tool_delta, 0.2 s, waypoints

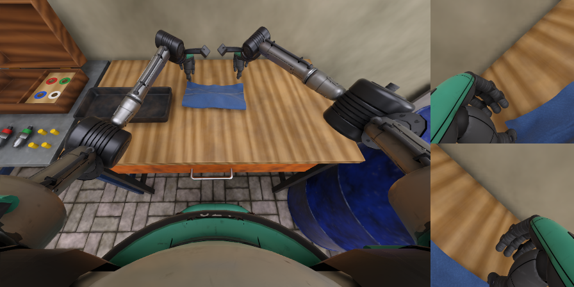R 102 418 598, 2 99 10, -11 -10 99, 32, tips 15 24 124, 21 70 125, 4 70 125, -13 71 122, -27 72 110. L -110 416 577, -1 100 8, -10 8 -99, 32, tips 15 -24 124, 21 -70 125, 4 -70 125, -12 -71 122, -28 -73 109. Base. Head 0 54. Camera 1284, 0 88 48, 100 0 0

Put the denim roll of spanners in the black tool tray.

R502491496500500500525t500486500i500514500m500514500r500512500l500514500 L502508496499500500524t500514500i500486500m500486500r500486500l501488500 B500500500
